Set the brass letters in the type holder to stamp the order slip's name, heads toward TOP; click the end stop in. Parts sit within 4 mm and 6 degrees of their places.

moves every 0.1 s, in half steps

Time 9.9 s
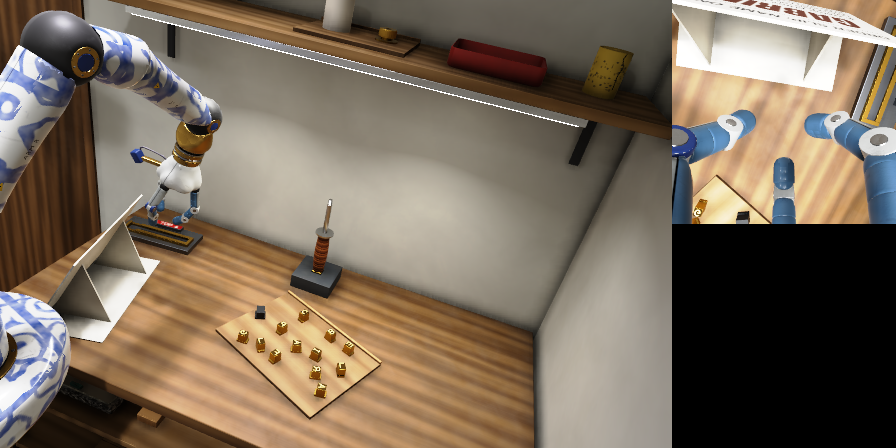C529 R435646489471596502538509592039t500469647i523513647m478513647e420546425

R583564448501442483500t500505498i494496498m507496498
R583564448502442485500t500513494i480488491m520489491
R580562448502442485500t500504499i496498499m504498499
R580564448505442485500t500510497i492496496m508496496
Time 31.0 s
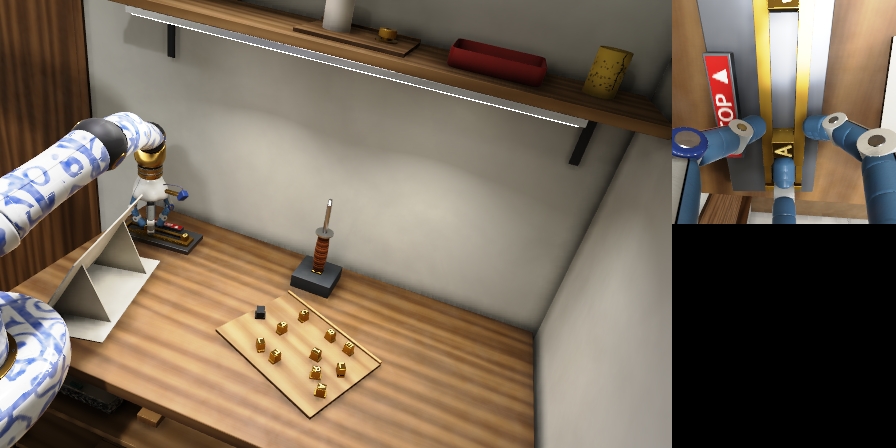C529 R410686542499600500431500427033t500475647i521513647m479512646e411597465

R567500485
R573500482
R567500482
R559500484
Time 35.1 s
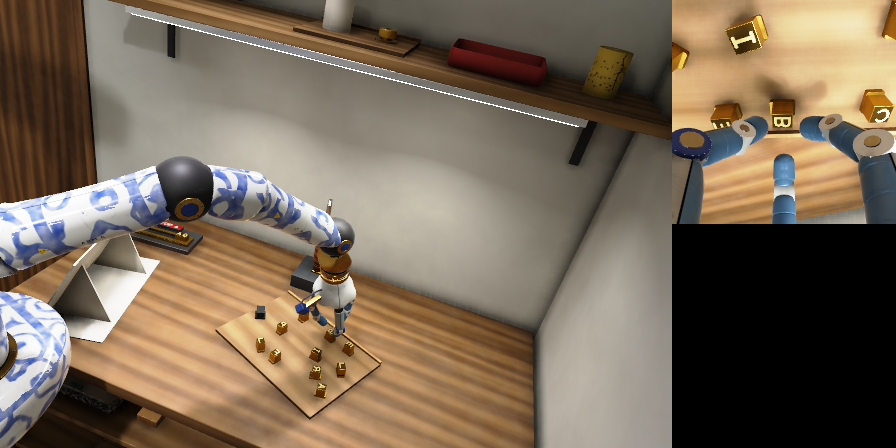C529 R532683464515598515474490596029t500477647i520511647m480512647e460586417

hold
R504504502
R508510503
R507516502
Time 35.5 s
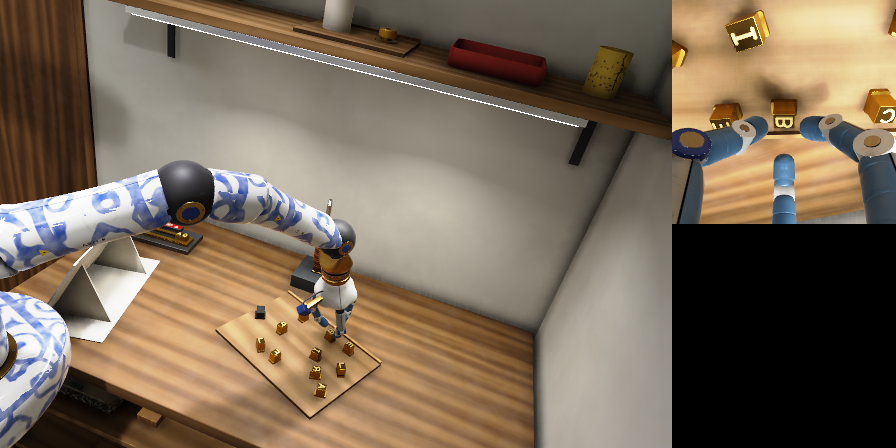C529 R533685465515598514474490596029t500477647i520511647m480512647e461588417

R501520501
R500518500
R500512500t500504500i497498500m503498500
R500506500t500506500i496497500m507496500
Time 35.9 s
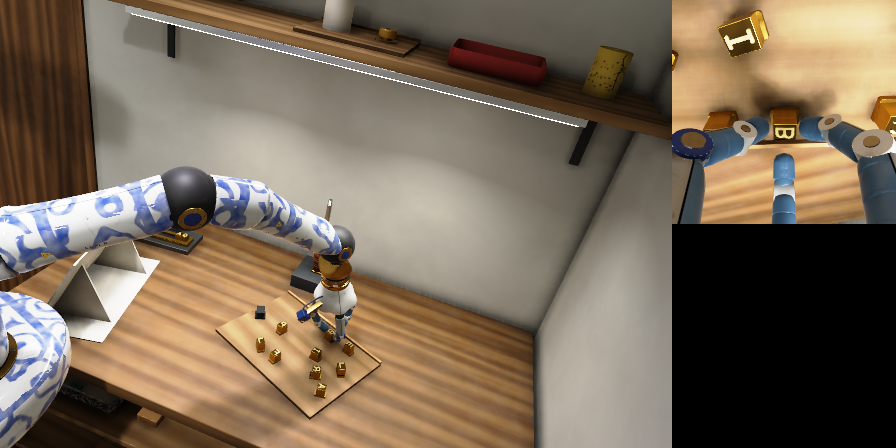C529 R533688465515598514474490596026t500479647i518511647m482511647e461591418

R500504500t500506500i495497500m505497500
Rt500506500i495497500m505497500
Rt500502499i498499499m502499499
Rt500503498i495497497m504498498
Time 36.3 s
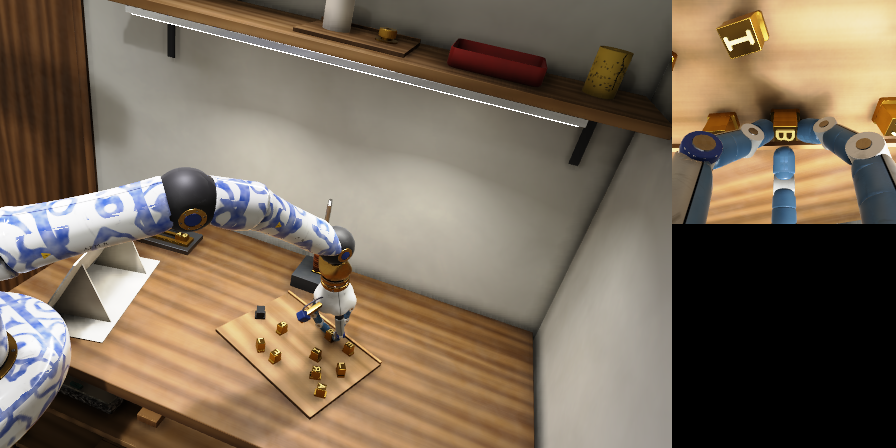C529 R533688465515598514474490596017t500483647i516510647m487508646e461591418

Ri496496497
Rt500505498i495495497m504498498
R499490499i496495498
R500480500
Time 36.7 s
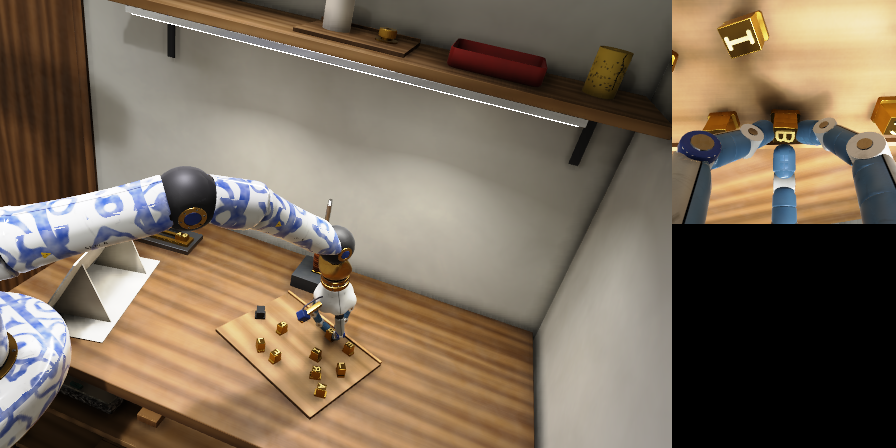C529 R533687465515598514474490596014t500484647i515510647m491506644e461591418

R499470501
R496464504
R484468515500492500500
R470474530500484500500
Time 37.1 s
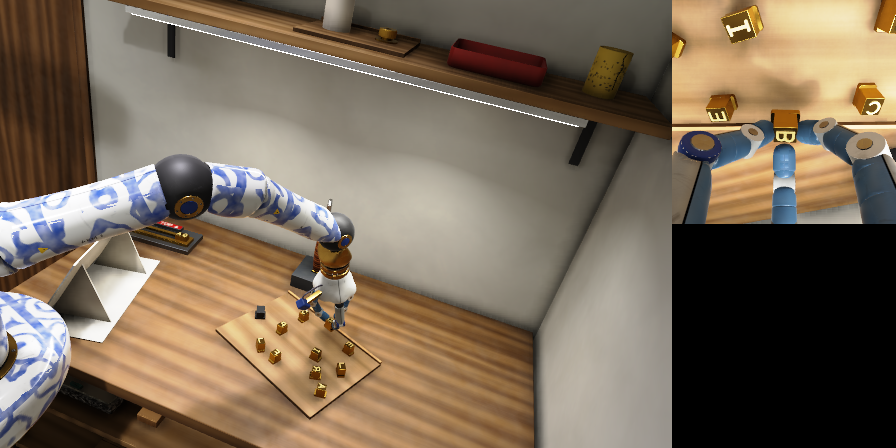C529 R531681467515598515471490595013t500484647i515510647m491505644e460586417

R448480547501474501500
R432480562501466501500
R416488574499458501500
R406496581499454501500
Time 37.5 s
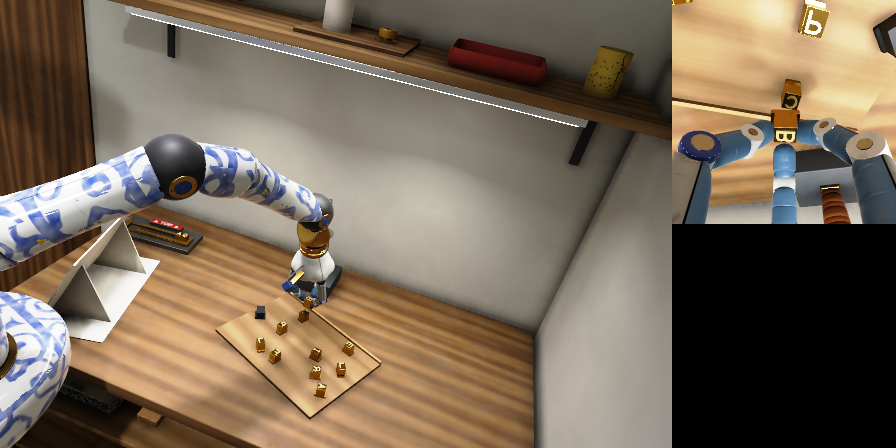C529 R516678480510598518447490584013t500484647i515510647m491505644e456580421

R400498583500450500500
R399498579500452500500
R397498578500452500500
R396500576501452501500
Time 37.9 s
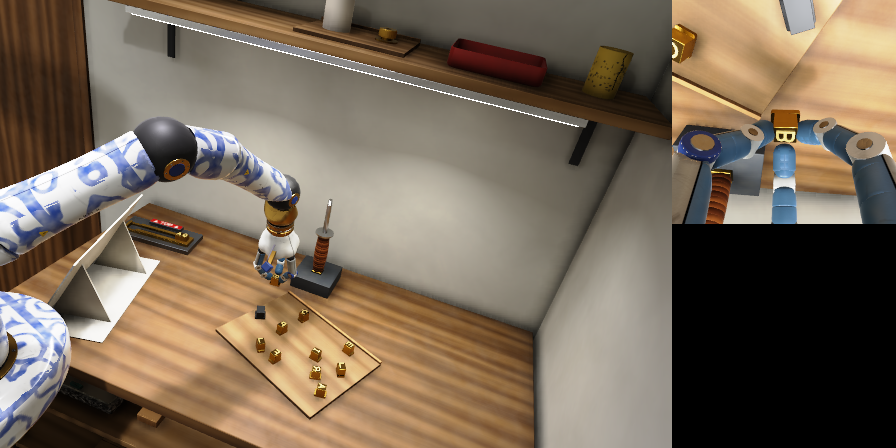C529 R495678497504598520421490561013t500484647i515510647m491505644e451577427

R396500573501450501500
R395500572500450503500
R394498570500452500500
R391498567500452500500
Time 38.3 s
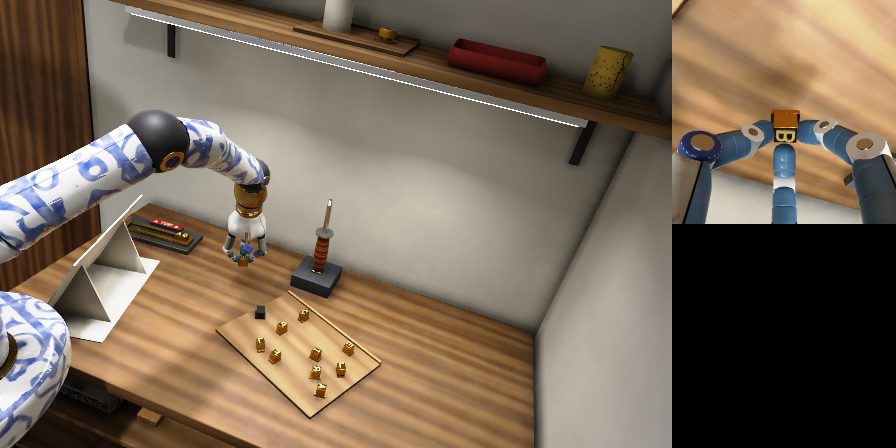C529 R472678512496598520405490530013t500484647i515510647m491505644e446577434

R391498564500452500500i496494498
R390498563501452501500
R387498560501452501500
R384500557500452500500
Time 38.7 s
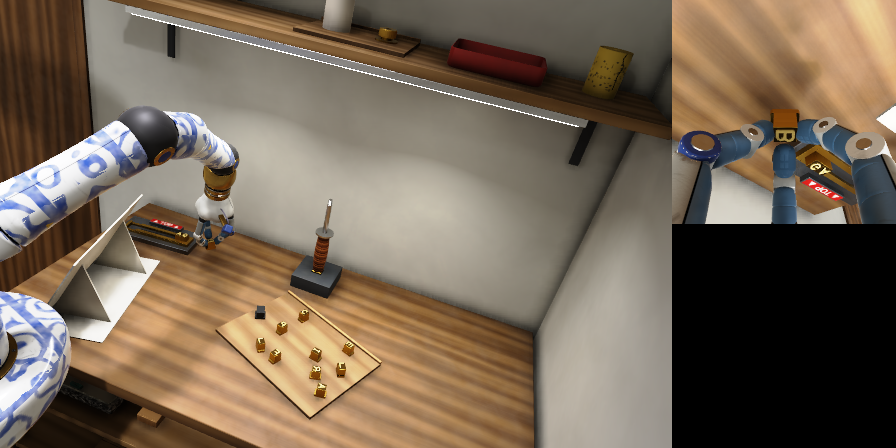C529 R448678525489598517401489495013t500484647i515510647m491505644e439579442

R386500556500452500500
R384498554501450501500
R384498551501452501500
R382498549500452500500
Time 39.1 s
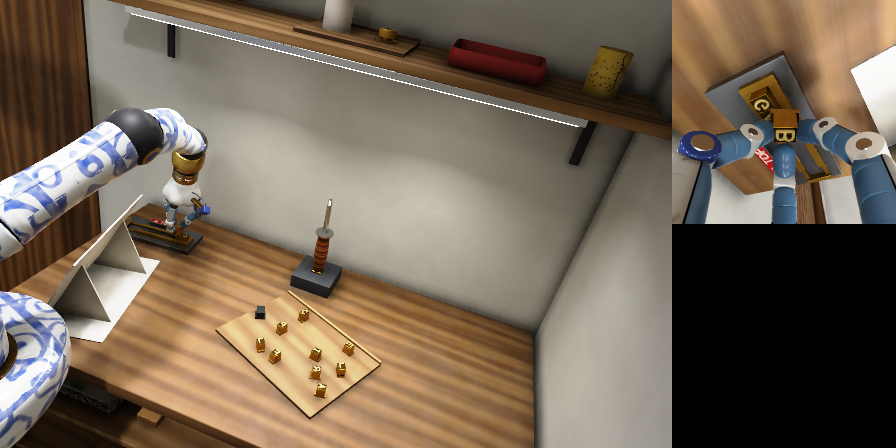C529 R424678536483598512409489461013t500484647i515510647m491505644e430584452

R379500548500452500500
R382502543501454501500
R392504536501458501500
R412504529501466499500
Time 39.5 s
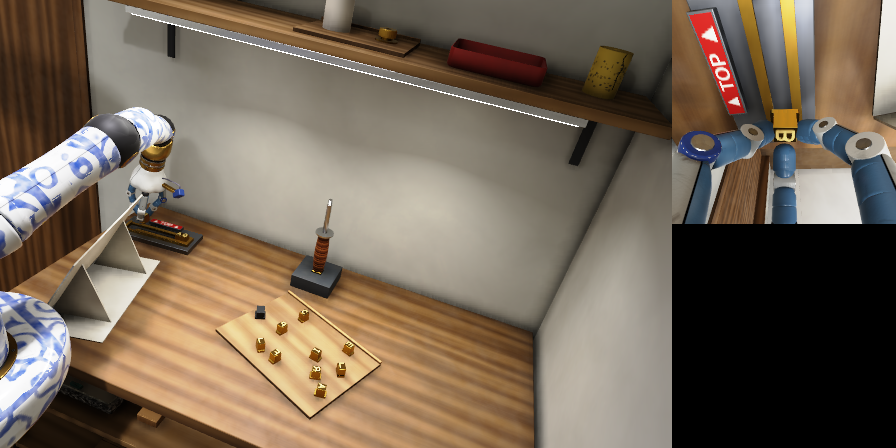C529 R401678544480598506426489434013t500484647i515510647m491505644e418592461

R440502520501476499500
R461500511501486501500
R483500505501494501500
hold
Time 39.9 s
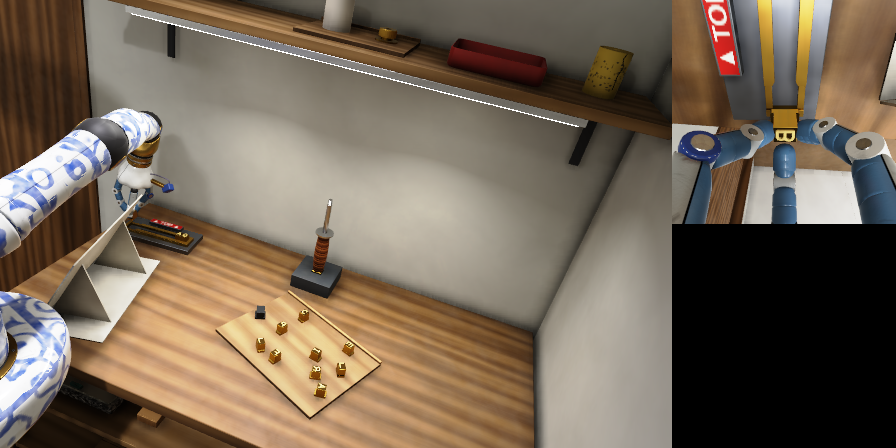C529 R394679546479598505432489427013t500484647i515510647m491505644e411596465

hold
hold
R503512500507500499500
R504524499516500496500
R504526496520500495500
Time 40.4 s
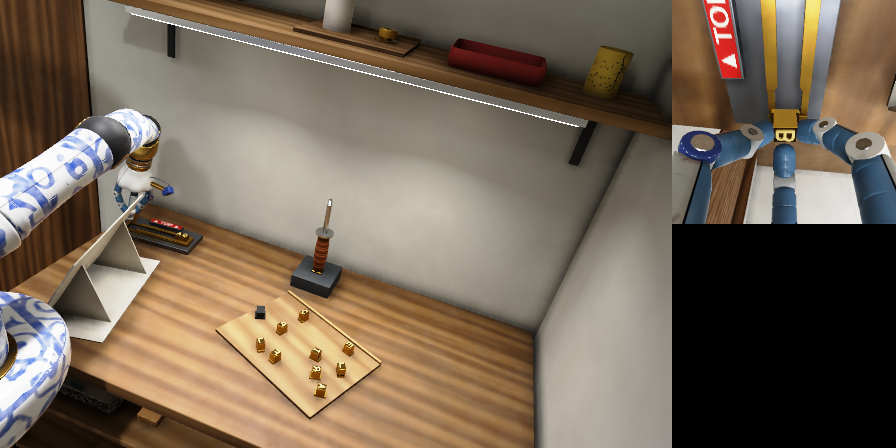C529 R394681546480598510432494427013t500484647i515510647m491505644e413594463

R500522494519500497500
R497516494513500496500
R499512496509500498500
R500506494
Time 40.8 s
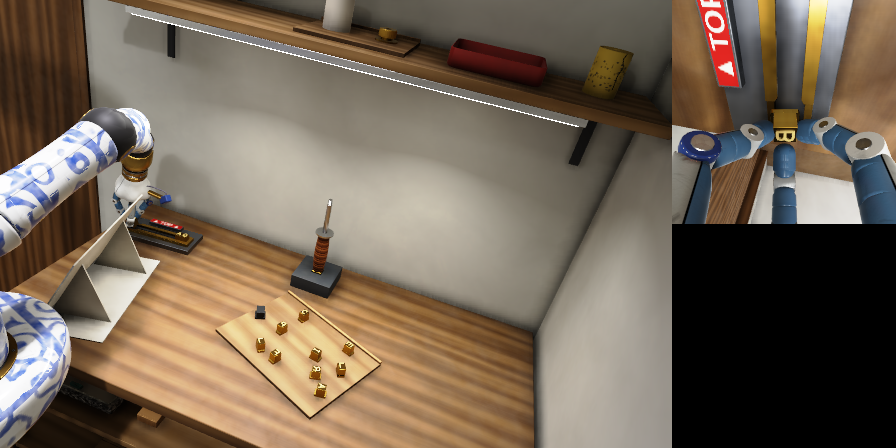C529 R394685546483597520432503426013t500484647i515510647m491505644e416589461

R500502492500500500500
R499500496491500502500
R499502501484500504500
R501504507480500505500
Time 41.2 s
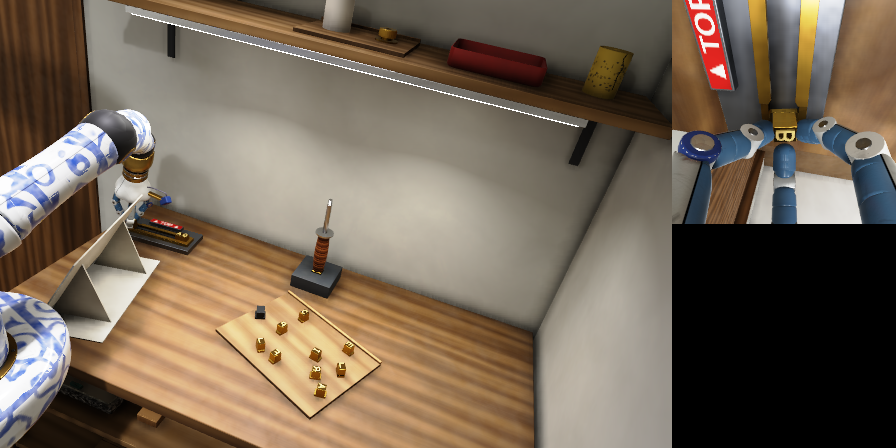C529 R394686545482597515432498427013t500484647i515509647m491505644e416592462

R501504507478500506500t500503499i496496498
R501502504t500501500i499499499
R501500504496500501500t500499500i501500500m499500500
Ri501501500m499501500
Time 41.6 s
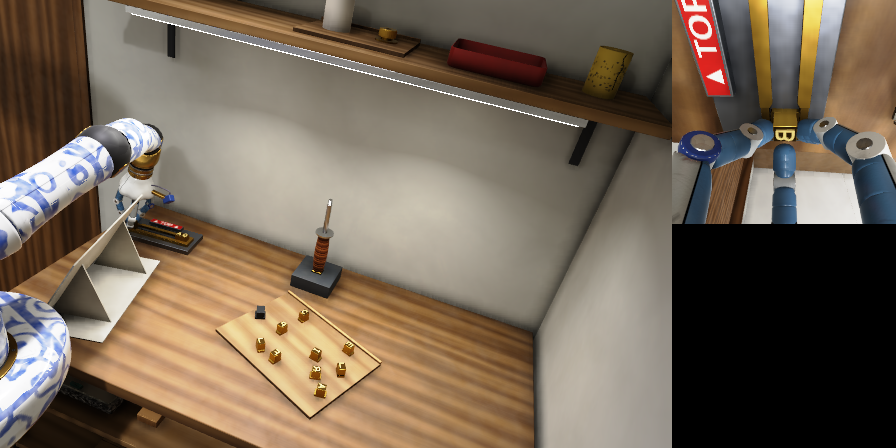C529 R394686546479598505432489427015t500483647i516510647m491505644e412600465

R500500500499500499500t500498499i502501500m498501500
R503500497496500487500t500498499m497502500
R507500496495500477500t500495500i505502500m493504501
R512498495493500471500t500494500m491505501
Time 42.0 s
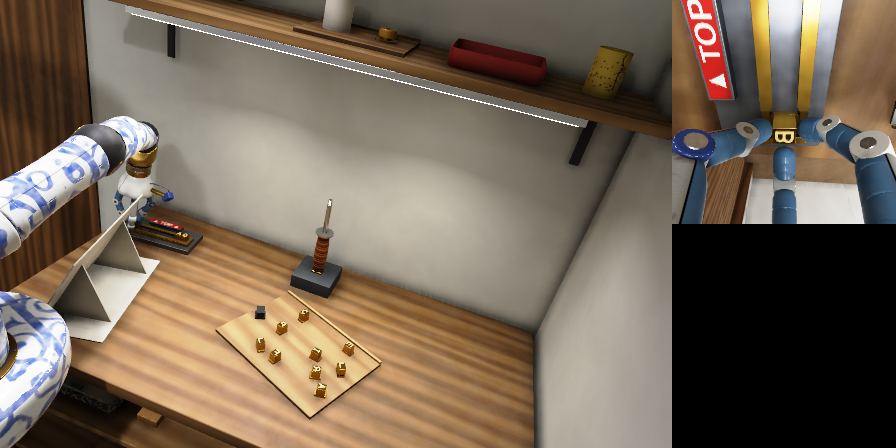C529 R395686546487599503432493427021t500480646i518511647m488507644e409600466

R517498495493500471500m492505502
R520498495i502501499m494503501
R522498494499500493500m496502501
R529498493
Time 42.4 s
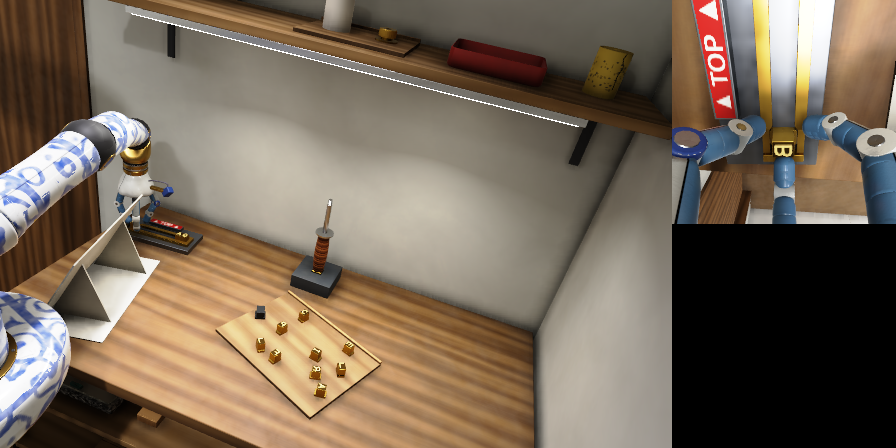C529 R400686544499600500431500427033t500475646i522513647m479512646e405599467

R530498494
R533500492
R537500490
R546500488
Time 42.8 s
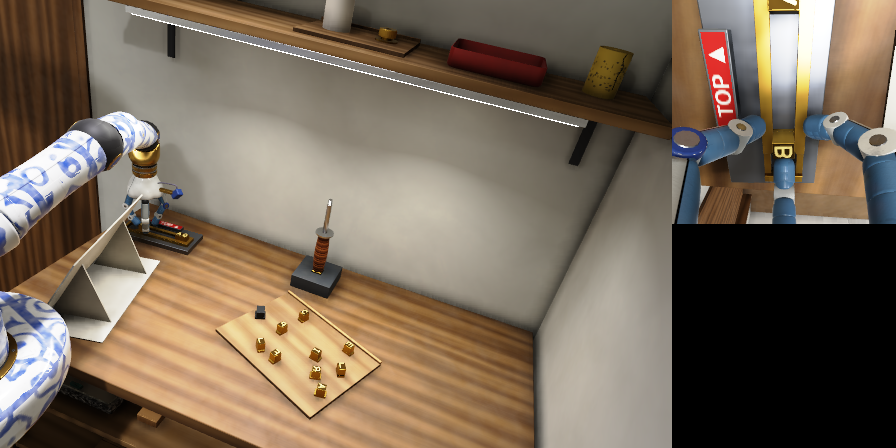C529 R406686543500600500431500427034t500475646i522513646m478513646e409598465

R556500487
R566500483
R572498481
R562498484
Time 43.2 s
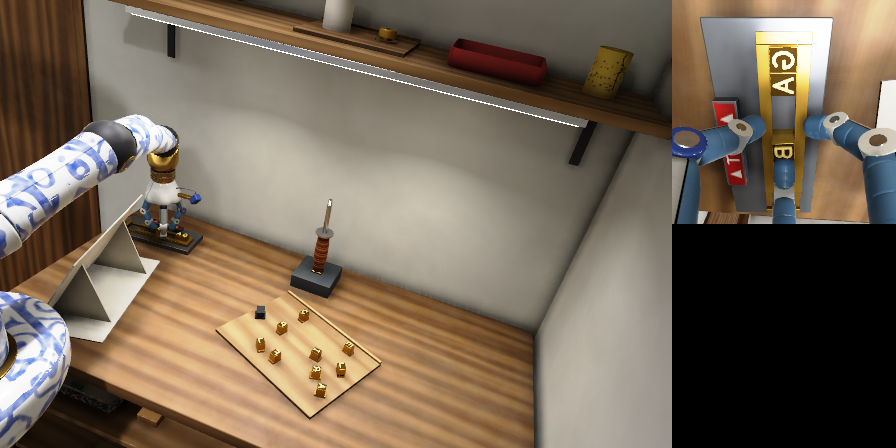C529 R419686540500600500431500427034t500475646i522513646m478513646e416596463

R542500489
R524500494
R517500495
R511500498
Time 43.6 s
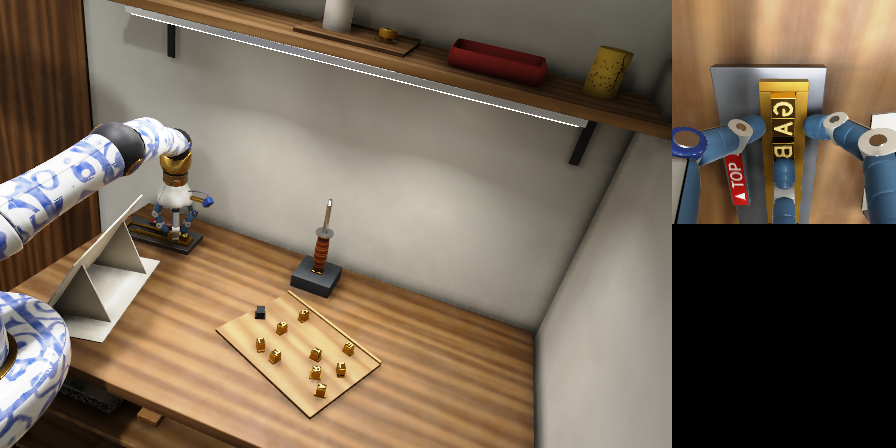C529 R426686538500600500431500427034t500475646i522513646m478513646e420596461

R507500499
R504498499
hold
hold
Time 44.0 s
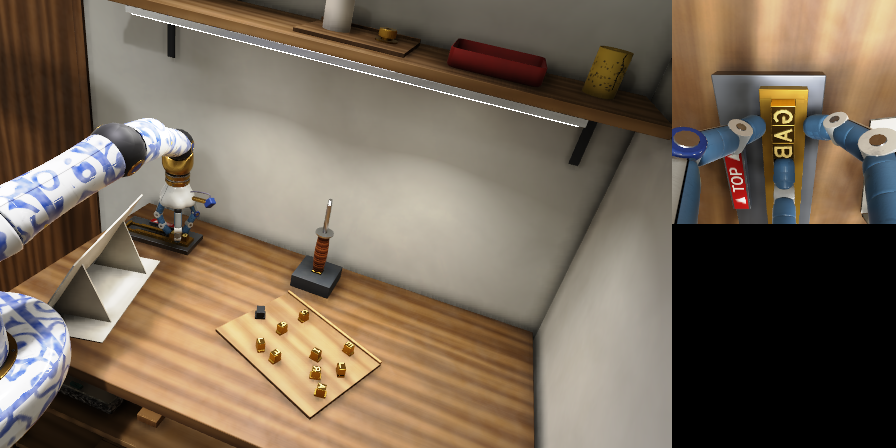C529 R427686538500600500431500427034t500475646i522513646m478513646e420596461

hold
R500492500t500501500i499499500
R501484499t500503499i496498499m504498499
R504478496500502500500
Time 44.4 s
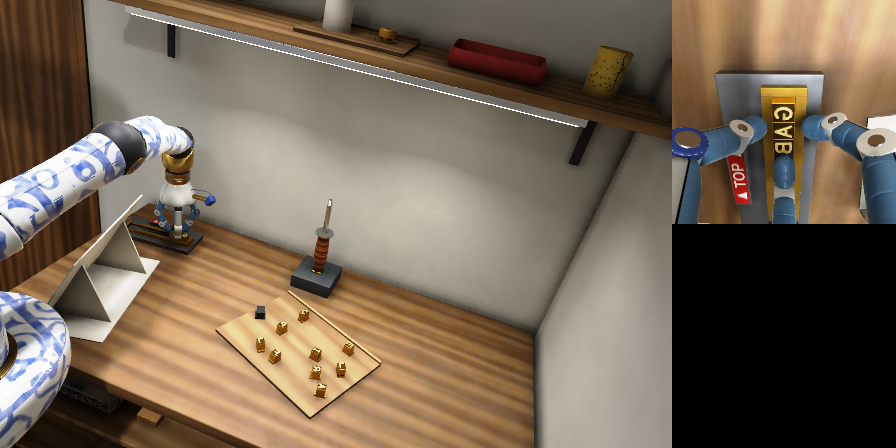C529 R427684538500600500431500428030t500477646i520512646m480512646e420595461

R509476489500504503500t500503499i497498499m504498499
R524480473500510503500t500500501i500500501m500500501
R542486457501516504500t500501500i498499500m501499500
R562490435503524506500t500499501i501500501m499500501
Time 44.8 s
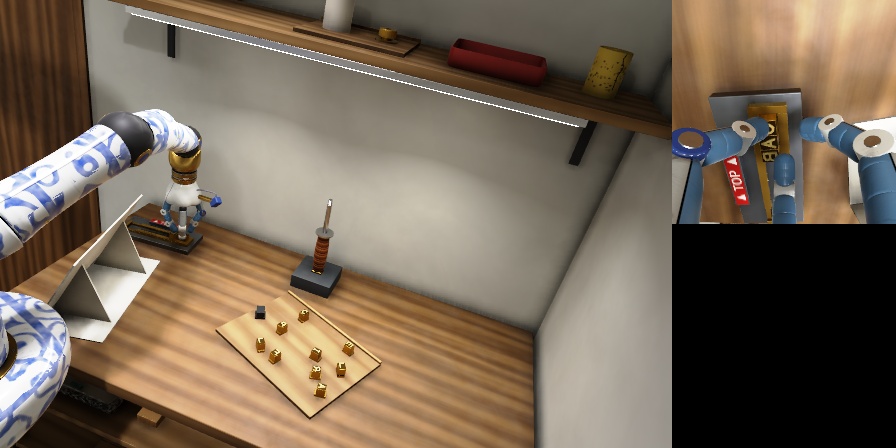C529 R433681531498600501425499434027t500478646i518511646m481511646e425589457

R577492419504530510500e572448431
R586494408504534510500e574454424
R588496406504536510500
R586498405505536512500
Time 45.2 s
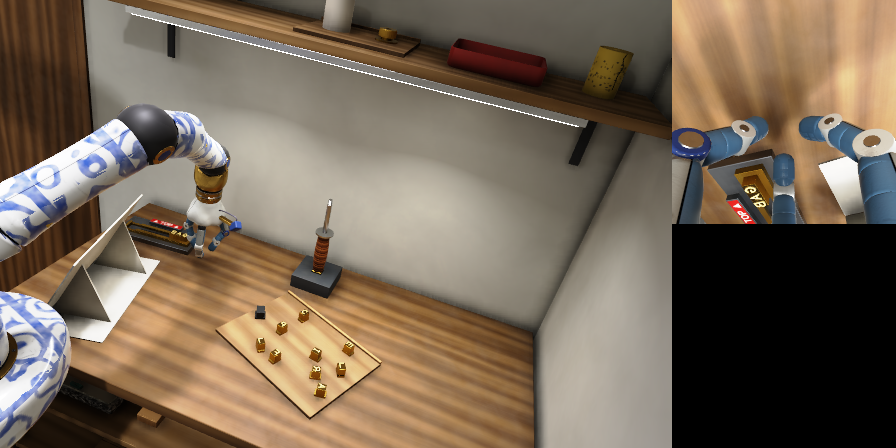C529 R451680512492599506411496454028t500477647i519511647m481511647e439578441

R589500402505536512500
R591500404505536509500
R589500402505536509500
R588500403508534509500
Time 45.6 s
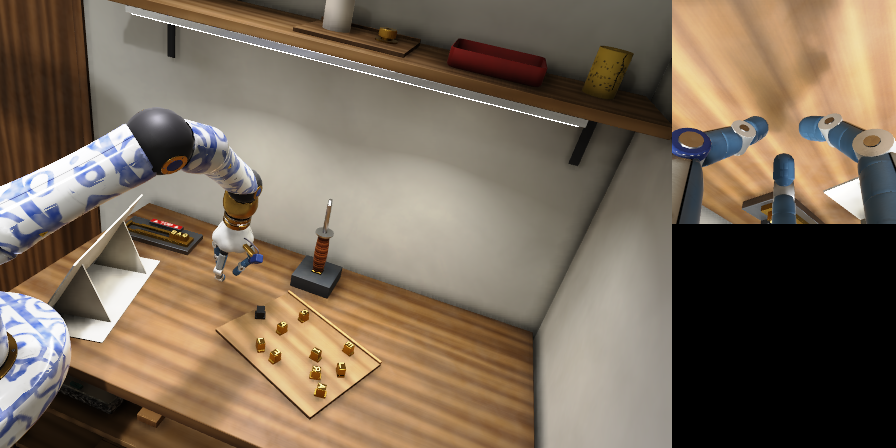C529 R469680492488598514403491478029t500477647i519511647m481511647e450572424

R589500402508536509500
R589500402508536506500
R588500403508536506500
R588500403508536506500
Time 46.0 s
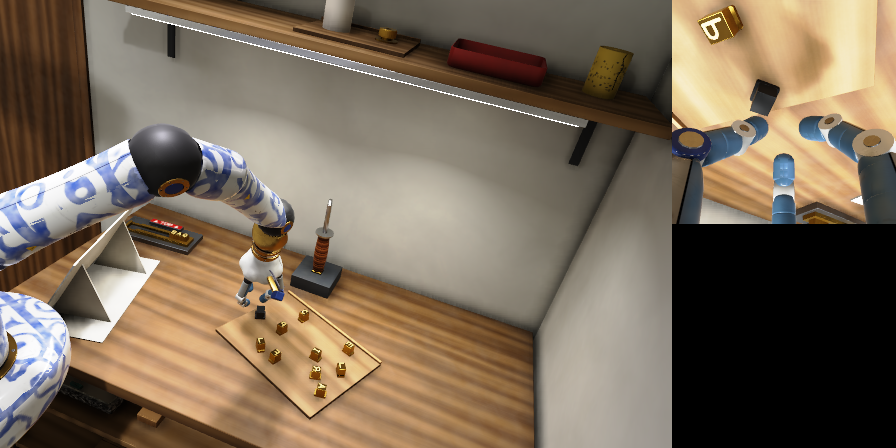C529 R488680472488596524401487504029t500477647i519511647m481511647e457571406

R588502403510536505500
R588500403511534503500
R588500403511536503500
R586502405510536502500
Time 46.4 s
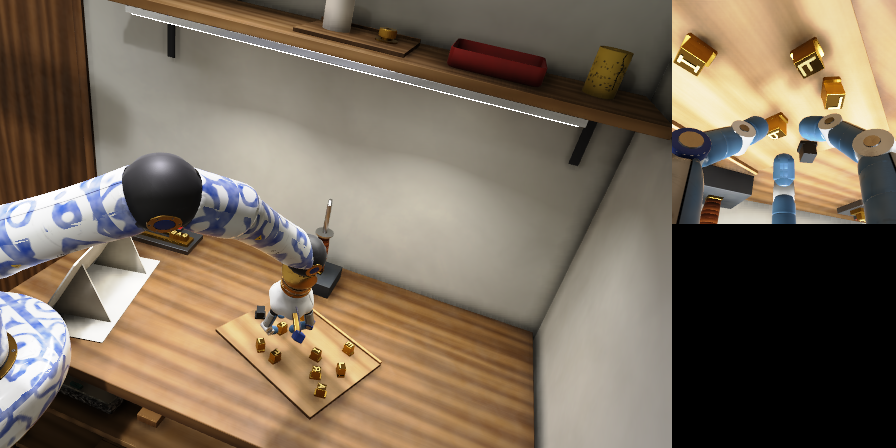C529 R506680453493594534406482528029t500477647i519511647m481511647e461573389

R582506409510534502500
R573512417508530500500
R561518431507526499500
R543514452504518499500
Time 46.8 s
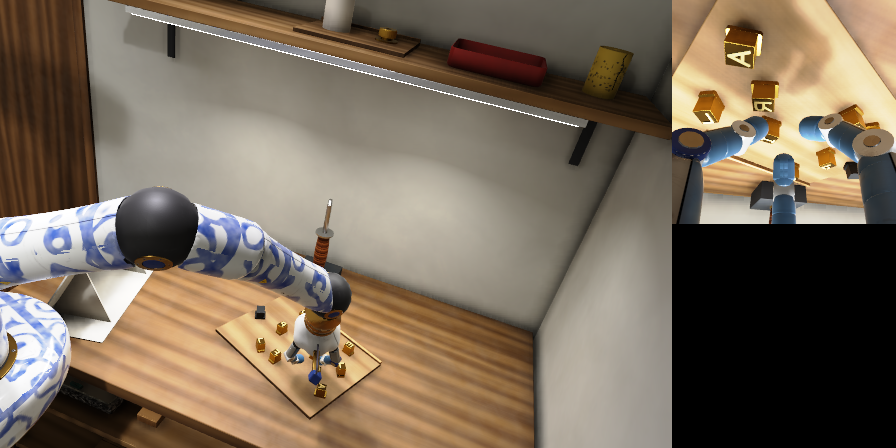C529 R521682437500592540413480545029t500477647i519511647m481511647e463579377

R525508471503512500500
R512502486
hold
hold
hold
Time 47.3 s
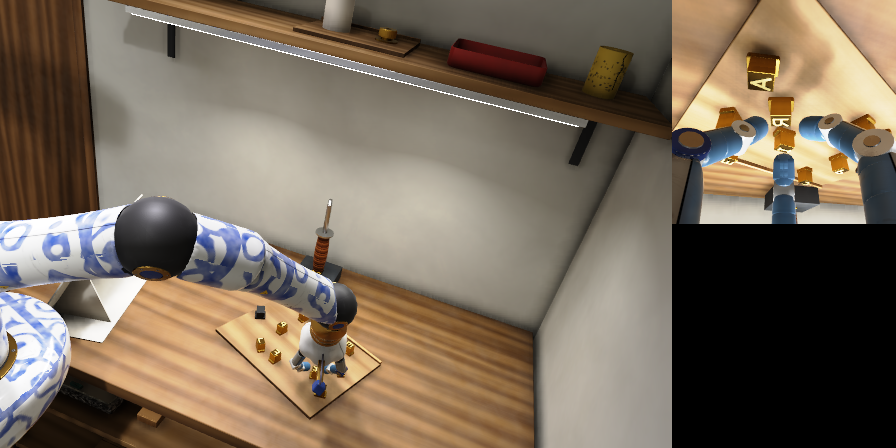C529 R523683434501591541415479548029t500477647i519511647m481511647e464581375

R504504510
R506510516500502500500
R505518514
R501520504
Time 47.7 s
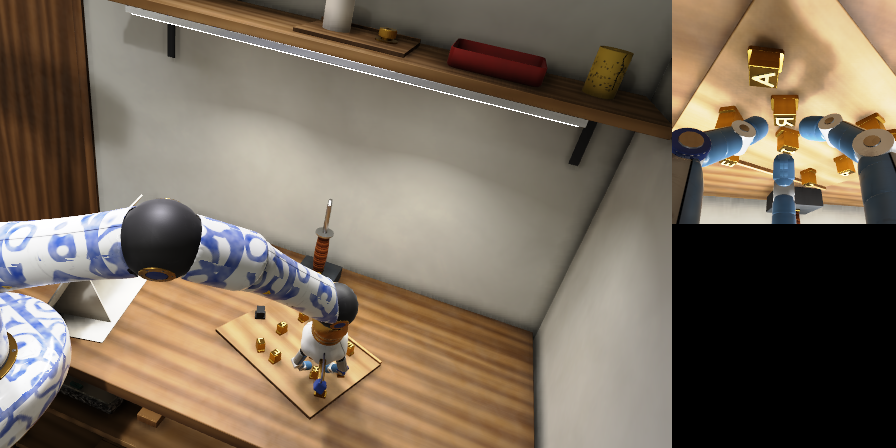C529 R524685437501591541415479549029t500477647i519511647m481511647e465583377

R500518500
R500512500t500503500i498499500m502499500
R500506500t500509500i496498500m504498500
R500504500t500505500i496498500m504498500
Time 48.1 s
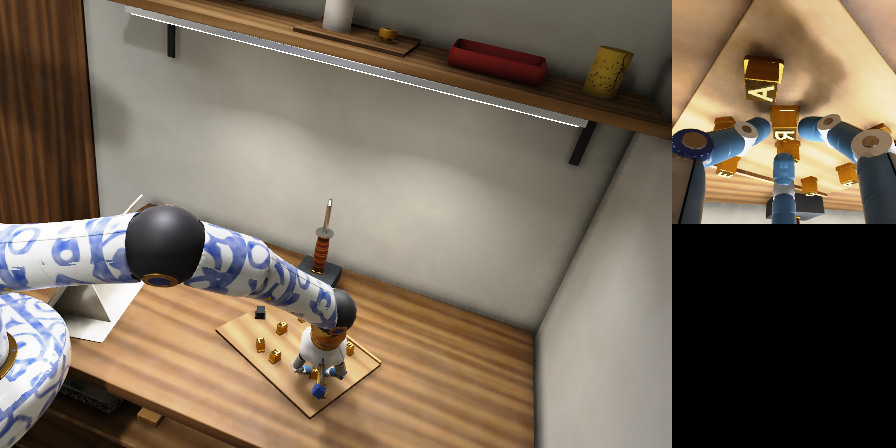C529 R524688437501591541415479549024t500481647i518510647m482510647e466585377

Rt500505500i495498500m504498500
Rt500500499i500499500m504497500
Ri501500500m504497500
Rt500504499i496497498m502499499
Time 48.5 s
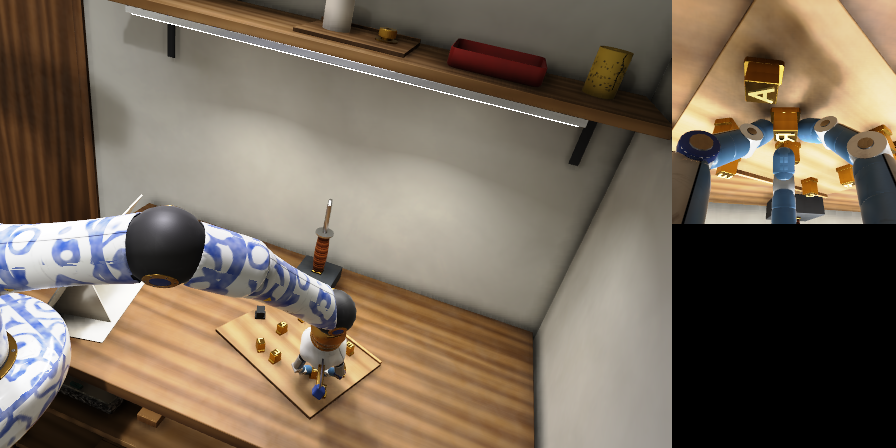C529 R524688437501591541415479549018t500483647i517510647m487507647e466585377

R500498500t500505499i494496497m503499498
R500490500
R500480500
R499472501
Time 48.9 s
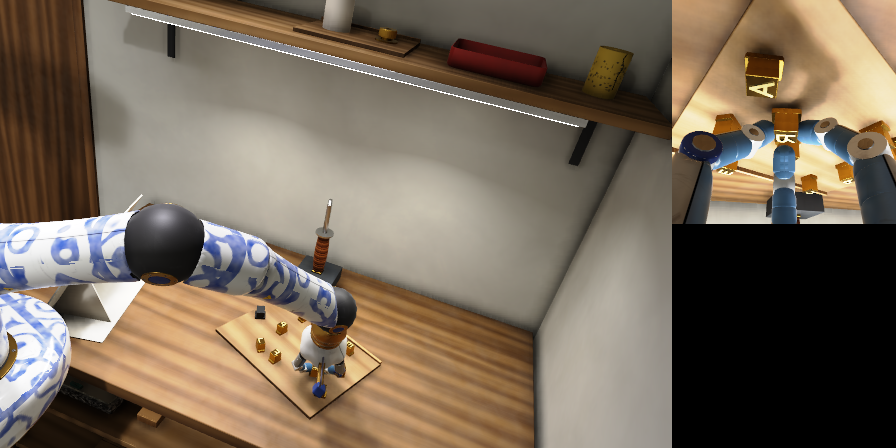C529 R524686437501591541415479549015t500484647i515511647m489506645e465584377

R497466506500498500500i496495498
R488468519500494500500
R478474539500490500500
R463480566500482500500
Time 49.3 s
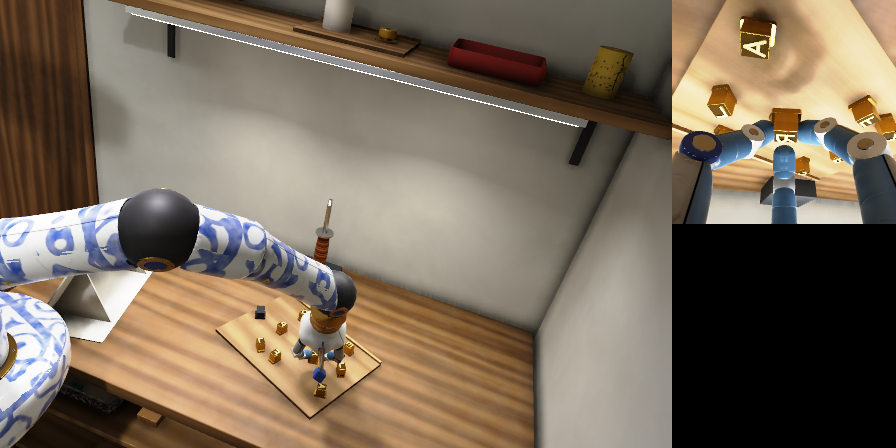C529 R522680441500591541414480546015t500484647i515510647m490506645e464579379

R448482588500476500500
R435488603500474500500
R424494613501470501500
R420498614501468501500
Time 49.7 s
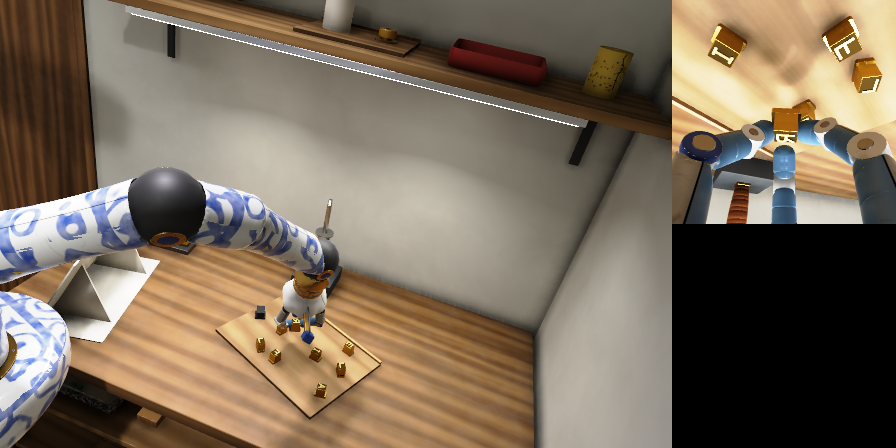C529 R509678461492591540406479529015t500484647i515510647m490506645e463577389

R419500610500468500500
R415500605500470500500
R410498604500470500500
R408498601500468500500
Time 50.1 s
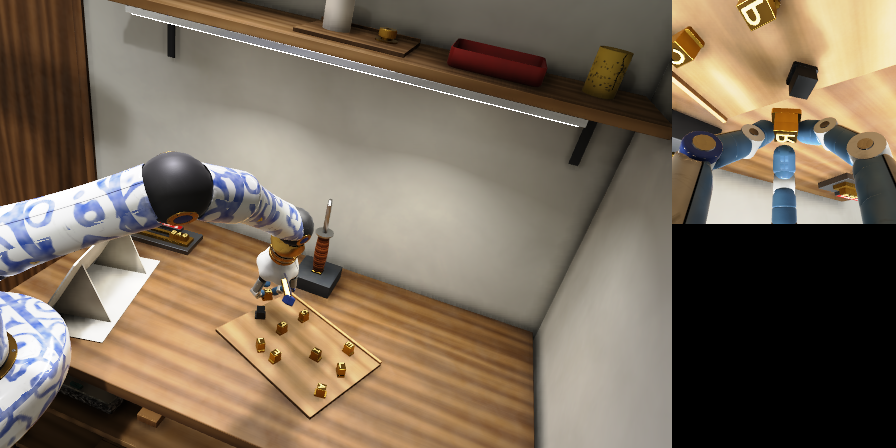C529 R491678484483591537402480507015t500484647i515510647m490506645e461578403

R407498596501468501500
R407498594501470501500
R400498592500470500500
R397498589501470499500
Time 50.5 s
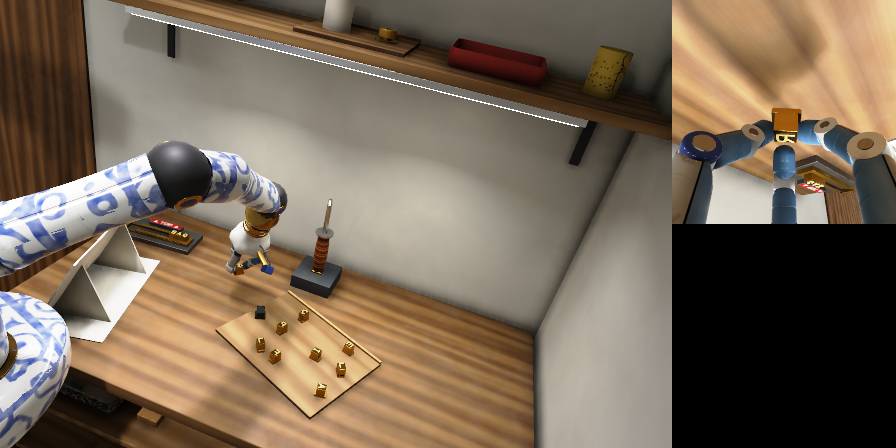C529 R470678503475591532403479485015t500484647i515510647m490506645e458581418

R396498585501468499500
R393500579500468500500
R389500577501470501500
R386498574501470501500
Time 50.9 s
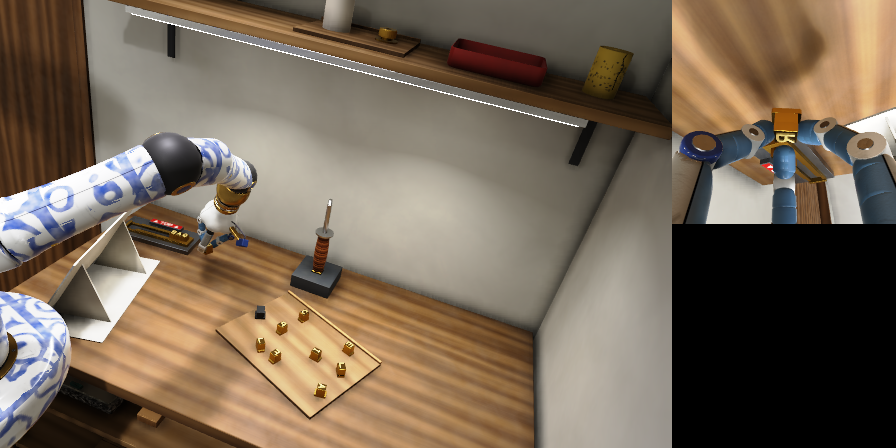C529 R448678520468591526409479463015t500484647i515510647m490506645e451585433

R384498571501470499500
R382498570501468499500
R380498564500470500500
R375498562501470501500
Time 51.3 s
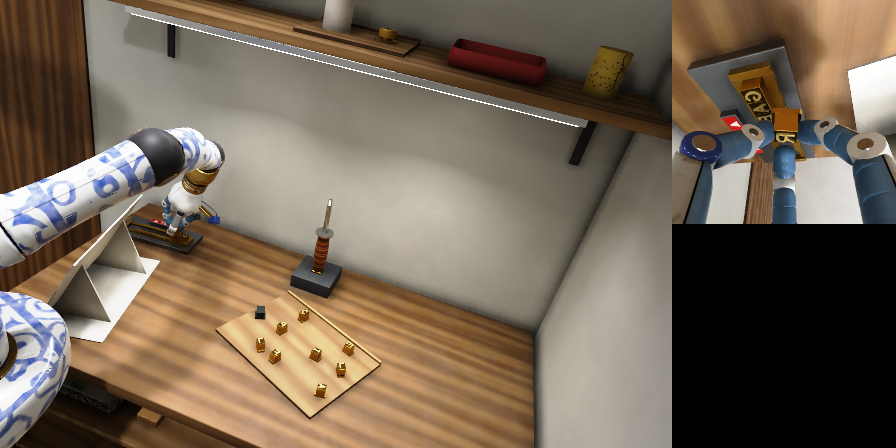C529 R423677534464591518420479444015t500484647i515510647m490506645e439590447

R376500557501470501500
R389504547501474499500t500504498i497494498
R408504538501478499500
R434502525501484501500
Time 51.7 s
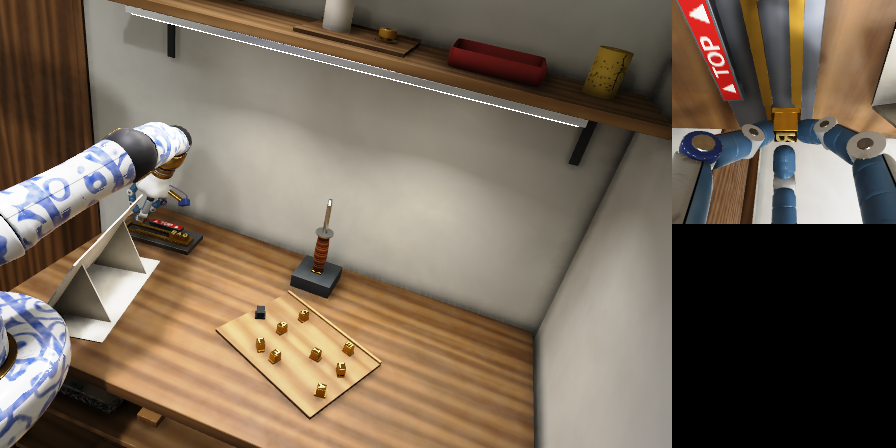C529 R400678544461591511432480429015t500484647i516510647m490506645e424598459

R460502515501492501500
R481500506
hold
hold
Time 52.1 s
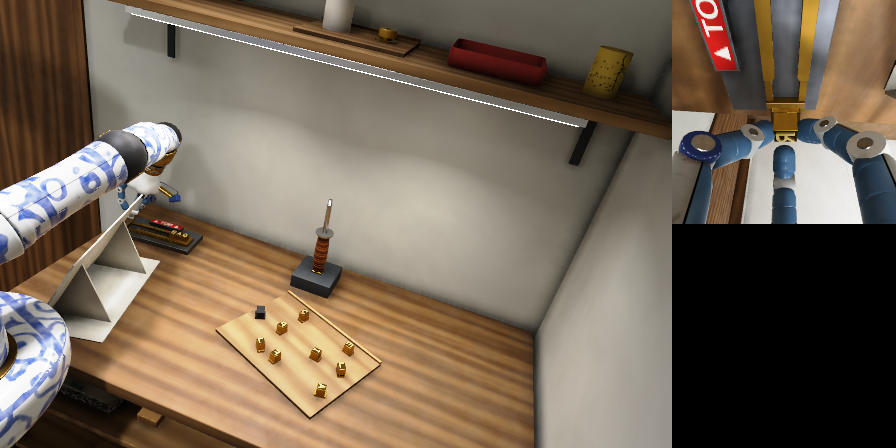C529 R394678546460591510435479427015t500484647i516510647m490506645e421600462

hold
R503510500507500499500
R506522497516500496500
R506526495519500497500
